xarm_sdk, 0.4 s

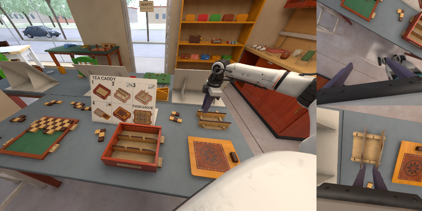R 431 -519 108, 0 0 -100, -81 59 0, 26. L 366 385 317, 0 0 -100, 0 -100 0, 128. Base. Head -29 40. Camera 145 -41 539, 67 -37 -64, -48 -88 0
right.set_servo_cartesian([430.7, -519.2, 107.6, 179.9, 0.2, -125.9])
right.set_gripper_position(173)
left.set_servo_cartesian([366.0, 384.7, 316.6, 180.0, 0.0, 0.0])
left.set_gripper_position(850)
base.move(0.0, 0.0, 0.0)
head.move(-28.6, 40.0)

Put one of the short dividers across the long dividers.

right.set_servo_cartesian([421.4, -594.3, 91.0, 180.2, -0.1, -126.0])
left.set_servo_cartesian([366.0, 384.7, 316.5, 180.0, 0.0, 0.0])
base.move(0.0, -0.1, 0.0)
